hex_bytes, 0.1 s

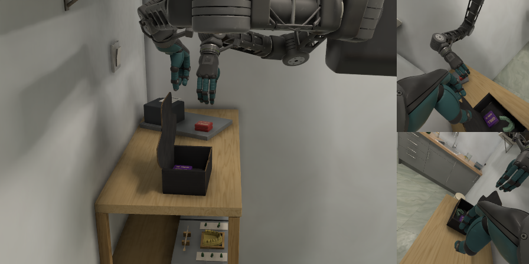R 38 417 1415, 1 100 0, -20 1 -98, 28, tips 15 25 124, 21 69 125, 4 69 126, -12 69 121. L -54 314 1215, -1 100 2, -31 1 -95, 34, tips 15 -22 125, 21 -72 125, 4 -71 125, -13 -72 122. Base. Camera 1473, 0 35 94, 100 1 0

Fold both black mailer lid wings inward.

76B8977D68027E46AAB4A80080080080080080080080080080080080080E8608018167D790EA41800800800800800800800800800800800800800800800
